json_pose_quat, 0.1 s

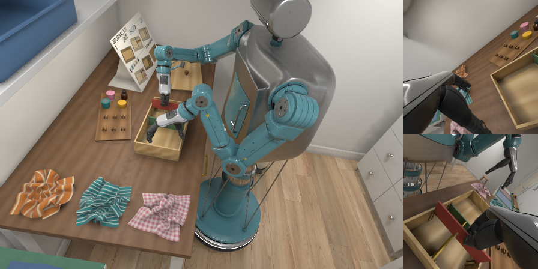R 385 -208 101, -4 -5 -100, 12 99 -5, 0, tips 14 40 125, 18 54 125, 3 52 124. L 401 92 179, -1 0 -100, -100 0 1, 96, tips 15 12 123, 21 -106 124, 4 -106 125. Base. Camera 465 742 853, -20 -69 -70, -98 15 14
{"right": {"position": [0.385, -0.208, 0.101], "rotation": [0.021, -0.060, -0.998, 0.026], "gripper": 0.000, "thumb": [0.014, 0.040, 0.125], "index": [0.018, 0.054, 0.125], "middle": [0.003, 0.052, 0.124]}, "left": {"position": [0.401, 0.092, 0.179], "rotation": [0.004, 0.707, -0.707, -0.006], "gripper": 0.096, "thumb": [0.015, 0.012, 0.123], "index": [0.021, -0.106, 0.124], "middle": [0.004, -0.106, 0.125]}, "base": [0.000, 0.000, 0.000]}

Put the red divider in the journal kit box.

{"right": {"position": [0.385, -0.208, 0.099], "rotation": [0.024, -0.060, -0.998, 0.026], "thumb": [0.013, 0.063, 0.115], "index": [0.019, 0.039, 0.118], "middle": [0.005, 0.042, 0.119]}, "left": {"position": [0.400, 0.092, 0.179]}}
